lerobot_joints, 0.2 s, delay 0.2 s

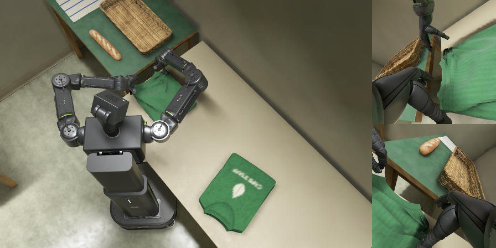R joints 102 41 -121 87 95 -41 13, 593 -191 93, -14 -9 -99, 84 52 -17, 81, tips 12 -10 103, 18 88 105, 3 89 105, -11 90 102, -24 88 86. L joints 87 22 -102 113 46 -68 79, 471 -37 92, -2 -1 -100, -92 39 1, 81, tips 12 11 103, 17 -90 104, 3 -89 105, -11 -90 102, -23 -88 86. Torso joints 691. Base. Camera -622 -381 2030, 40 3 -92, -3 -100 -4
{"right_j1.pos": 102.4, "right_j2.pos": 41.0, "right_j3.pos": -121.2, "right_j4.pos": 86.7, "right_j5.pos": 95.0, "right_j6.pos": -40.9, "right_j7.pos": 12.8, "right_grip.pos": 100, "right_thumb_x.pos": 12.2, "right_thumb_y.pos": -10.3, "right_thumb_z.pos": 103.3, "right_index_x.pos": 17.8, "right_index_y.pos": 87.8, "right_index_z.pos": 104.7, "right_middle_x.pos": 3.0, "right_middle_y.pos": 89.1, "right_middle_z.pos": 105.4, "right_ring_x.pos": -10.9, "right_ring_y.pos": 89.8, "right_ring_z.pos": 101.9, "right_little_x.pos": -23.8, "right_little_y.pos": 87.7, "right_little_z.pos": 85.8, "left_j1.pos": 86.7, "left_j2.pos": 22.4, "left_j3.pos": -101.5, "left_j4.pos": 112.6, "left_j5.pos": 46.0, "left_j6.pos": -68.0, "left_j7.pos": 79.0, "left_grip.pos": 100, "left_thumb_x.pos": 12.4, "left_thumb_y.pos": 10.5, "left_thumb_z.pos": 103.2, "left_index_x.pos": 17.5, "left_index_y.pos": -89.6, "left_index_z.pos": 104.0, "left_middle_x.pos": 3.3, "left_middle_y.pos": -89.5, "left_middle_z.pos": 105.5, "left_ring_x.pos": -10.7, "left_ring_y.pos": -89.9, "left_ring_z.pos": 102.0, "left_little_x.pos": -23.4, "left_little_y.pos": -87.9, "left_little_z.pos": 85.7, "t1.pos": 690.8, "forward.pos": 0.0, "left.pos": 0.0, "turn_left.pos": 0.0}

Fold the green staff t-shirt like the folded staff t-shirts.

{"right_j1.pos": 101.9, "right_j2.pos": 40.7, "right_j3.pos": -121.4, "right_j4.pos": 86.4, "right_j5.pos": 95.0, "right_j6.pos": -40.9, "right_j7.pos": 12.4, "right_grip.pos": 100, "right_thumb_x.pos": 12.3, "right_thumb_y.pos": -10.4, "right_thumb_z.pos": 103.4, "right_index_x.pos": 17.8, "right_index_y.pos": 89.5, "right_index_z.pos": 104.5, "right_middle_x.pos": 3.1, "right_middle_y.pos": 89.3, "right_middle_z.pos": 105.4, "right_ring_x.pos": -10.8, "right_ring_y.pos": 89.8, "right_ring_z.pos": 101.9, "right_little_x.pos": -23.7, "right_little_y.pos": 88.1, "right_little_z.pos": 86.3, "left_j1.pos": 93.9, "left_j2.pos": 14.2, "left_j3.pos": -108.7, "left_j4.pos": 109.3, "left_j5.pos": 52.3, "left_j6.pos": -76.3, "left_j7.pos": 102.6, "left_grip.pos": 100, "left_thumb_x.pos": 12.5, "left_thumb_y.pos": 10.1, "left_thumb_z.pos": 103.3, "left_index_x.pos": 17.4, "left_index_y.pos": -89.6, "left_index_z.pos": 104.2, "left_middle_x.pos": 3.3, "left_middle_y.pos": -88.8, "left_middle_z.pos": 105.3, "left_ring_x.pos": -10.7, "left_ring_y.pos": -89.9, "left_ring_z.pos": 102.0, "left_little_x.pos": -24.0, "left_little_y.pos": -87.4, "left_little_z.pos": 85.6, "t1.pos": 689.7, "forward.pos": 0.0, "left.pos": 0.0, "turn_left.pos": 0.0}
